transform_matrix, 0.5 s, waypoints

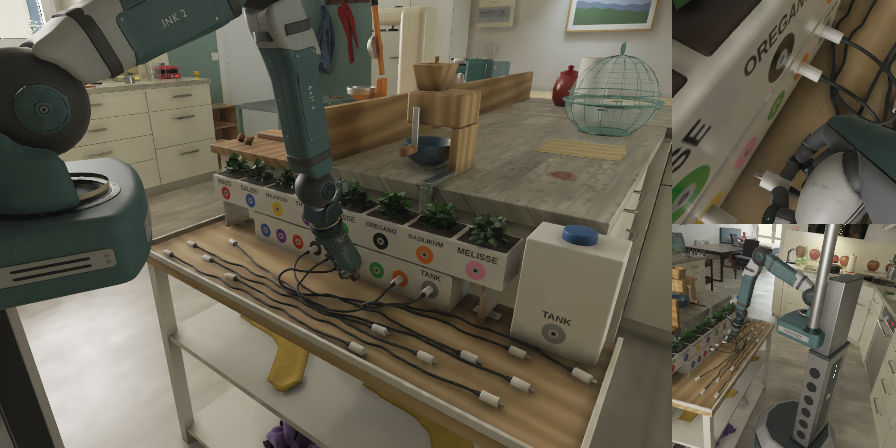R 520 196 39, 7 66 -75, 38 -71 -59, 1, tips 18 36 107, 18 60 108, 7 45 63. Base. Camera 143 -571 504, 40 83 -39, 90 -44 -1
matrix: 0.921 0.382 0.074 0.520 0.241 -0.709 0.662 0.196 0.306 -0.592 -0.746 0.039; gripper: 0.001; thumb: 0.018 0.036 0.107; index: 0.018 0.060 0.108; middle: 0.007 0.045 0.063
base: 0.000 0.000 0.000

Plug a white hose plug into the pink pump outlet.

matrix: 0.933 0.350 0.083 0.524 0.212 -0.721 0.660 0.190 0.291 -0.598 -0.747 0.030; gripper: 0.000; thumb: 0.022 0.064 0.084; index: 0.024 0.034 0.086; middle: 0.007 0.045 0.062
